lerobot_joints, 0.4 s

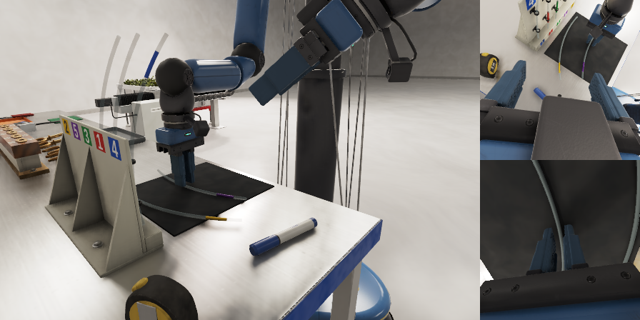R joints 22 7 85 0 -92 100, 452 -362 876, 0 0 -100, 85 -52 0, 16. L joints -20 50 39 50 -84 -86, 628 -159 1094, -16 -75 -64, -98 21 0, 94. Torso joints 816. Base. Camera 1044 -149 1133, -93 -13 -33, -13 99 -3
{"right_j1.pos": 21.6, "right_j2.pos": 7.0, "right_j3.pos": 85.2, "right_j4.pos": 0.0, "right_j5.pos": -92.2, "right_j6.pos": 99.8, "right_grip.pos": 17, "left_j1.pos": -19.6, "left_j2.pos": 50.5, "left_j3.pos": 39.0, "left_j4.pos": 49.8, "left_j5.pos": -84.1, "left_j6.pos": -85.6, "left_grip.pos": 100, "t1.pos": 815.8, "forward.pos": 0.0, "left.pos": 0.0, "turn_left.pos": 0.0}

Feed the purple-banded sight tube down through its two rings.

{"right_j1.pos": 21.4, "right_j2.pos": 7.2, "right_j3.pos": 82.9, "right_j4.pos": 0.1, "right_j5.pos": -90.1, "right_j6.pos": 99.9, "right_grip.pos": 17, "left_j1.pos": -19.6, "left_j2.pos": 50.6, "left_j3.pos": 38.7, "left_j4.pos": 49.8, "left_j5.pos": -84.0, "left_j6.pos": -85.7, "left_grip.pos": 100, "t1.pos": 815.7, "forward.pos": 0.1, "left.pos": 0.0, "turn_left.pos": 0.0}
